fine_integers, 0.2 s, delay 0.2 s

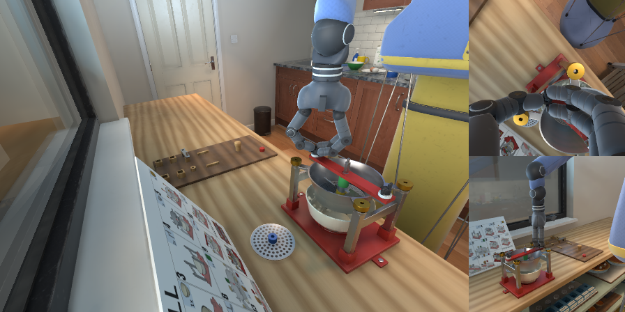R 597 -59 172, 0 0 -100, -59 81 0, 5, tips 0 -16 157, 15 8 159, -15 13 160. Base. Camera 1030 261 455, -44 -75 -49, -84 54 -6
59745,-5896,17195,-9659,29883,-31,464,0,-1635,15735,1517,849,15900,-1517,1309,16047,0,0,0

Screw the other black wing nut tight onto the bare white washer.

59654,-5927,17188,2996,31284,-19,0,0,-1055,15423,1517,304,15640,-1517,479,15636,2,-5,1
